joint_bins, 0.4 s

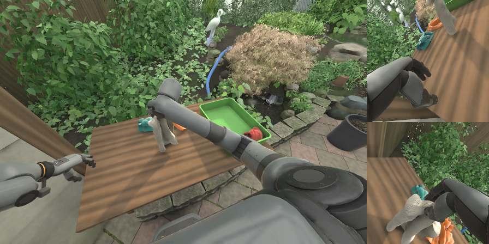R joints 36 28 -35 114 30 -87 31, 575 -46 247, 0 0 -100, 91 41 0, 4, tips 12 40 121, 25 59 124, 6 63 125, -13 57 122. L joints 105 95 -147 123 71 -4 12, 472 321 124, 0 0 -100, -76 65 0, 50, tips 17 -13 123, 27 -80 125, 6 -80 125, -16 -80 121. Torso joints 706. Base. Camera 125 -26 680, 64 -23 -73, -33 -94 0

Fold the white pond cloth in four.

134 122 128 119 109 114 158 0 128 129 128 128 127 128 128 127 129 128 128 128 128 128 128 128 128 128 128 134 128 128 128 128 128 128 128 128 128 128 128 128 128 128 128 128
